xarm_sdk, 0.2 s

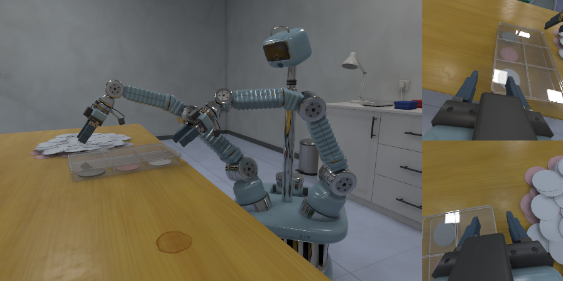R 460 -729 93, 45 -40 -80, -66 -75 0, 60. L 404 -344 95, 61 -55 -58, -67 -74 0, 64. Camera 1266 93 296, -92 -34 -21, -34 94 -2
right.set_servo_cartesian([459.8, -728.7, 92.7, -179.9, -37.3, -41.7])
right.set_gripper_position(546)
left.set_servo_cartesian([404.5, -343.7, 94.9, 179.9, -54.9, -42.0])
left.set_gripper_position(576)

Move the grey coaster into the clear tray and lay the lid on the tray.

right.set_servo_cartesian([441.1, -703.3, 114.9, -179.9, -37.5, -41.6])
right.set_gripper_position(825)
left.set_servo_cartesian([388.2, -318.2, 116.0, 180.0, -54.9, -42.1])
left.set_gripper_position(827)
